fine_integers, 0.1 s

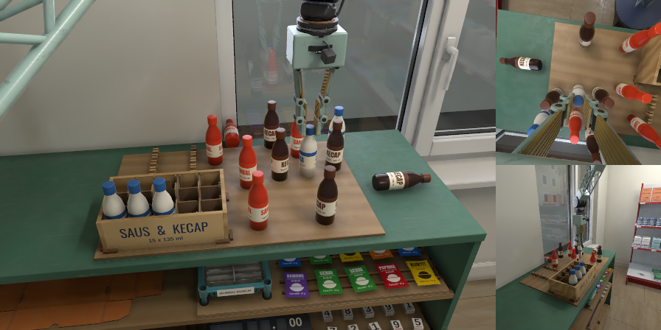R 823 -496 159, 0 0 -100, 0 100 0, 24. Base. Camera -77 -256 647, 83 -7 -55, -10 -99 -2
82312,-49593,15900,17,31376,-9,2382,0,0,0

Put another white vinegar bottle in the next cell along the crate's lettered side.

82325,-49601,19617,16,31369,-14,0,5,1,1
